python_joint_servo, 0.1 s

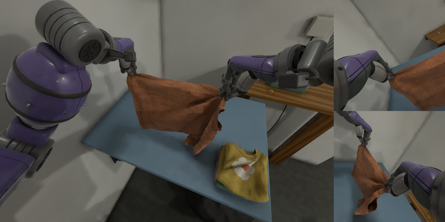R joints 98 61 -66 131 65 -62 46, 458 -98 294, 11 20 -97, 86 47 20, 0, tips 14 37 124, 21 48 125, 6 49 125, -13 47 122. L joints 64 32 -23 129 25 -103 37, 521 170 296, 27 0 -96, -96 0 -27, 0, tips 14 -44 124, 21 -49 125, 4 -51 126, -13 -47 122. Torso joints 460. Base. Head 8 48. Camera 151 11 545, 66 9 -74, 14 -99 0
right.servo_j([1.715, 1.059, -1.155, 2.292, 1.129, -1.088, 0.804])
right.gripper.move(0.000)
right.move_thumb(0.014, 0.037, 0.124)
right.move_index(0.021, 0.048, 0.125)
right.move_middle(0.006, 0.049, 0.125)
right.move_ring(-0.013, 0.047, 0.122)
left.servo_j([1.122, 0.560, -0.394, 2.246, 0.435, -1.796, 0.644])
left.gripper.move(0.000)
left.move_thumb(0.014, -0.044, 0.124)
left.move_index(0.021, -0.049, 0.125)
left.move_middle(0.004, -0.051, 0.126)
left.move_ring(-0.013, -0.047, 0.122)
torso.move(0.460)
base.move(0.000, 0.000, 0.000)
head.move(0.139, 0.836)

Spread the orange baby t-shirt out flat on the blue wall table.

right.servo_j([1.715, 1.065, -1.157, 2.295, 1.183, -1.079, 0.732])
right.move_thumb(0.021, 0.080, 0.098)
right.move_index(0.018, 0.022, 0.110)
right.move_middle(0.005, 0.036, 0.118)
left.servo_j([1.097, 0.569, -0.391, 2.260, 0.444, -1.808, 0.647])
left.move_thumb(0.021, -0.085, 0.098)
left.move_index(0.018, -0.024, 0.112)
left.move_middle(0.005, -0.036, 0.118)
